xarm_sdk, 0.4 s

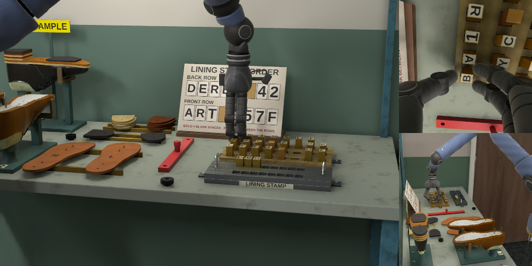R 615 -757 853, 0 0 -100, -99 10 0, 23, tips 0 -24 176, 15 22 178, -15 22 178. Base. Camera -1084 -784 1294, 96 7 -25, 7 -100 -1
arm.set_servo_cartesian([614.8, -756.9, 852.6, 179.9, -0.1, -96.0])
arm.set_gripper_position(131)
arm.move_thumb(0.0, -23.9, 176.4)
arm.move_index(15.2, 21.9, 177.6)
arm.move_middle(-15.2, 22.2, 177.9)
base.move(0.0, 0.0, 0.0)

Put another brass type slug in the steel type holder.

arm.set_servo_cartesian([614.0, -755.8, 851.0, 179.8, 0.0, -91.4])
arm.set_gripper_position(78)
arm.move_thumb(0.0, -18.4, 176.4)
arm.move_index(15.2, 17.9, 177.6)
arm.move_middle(-15.2, 17.2, 177.9)
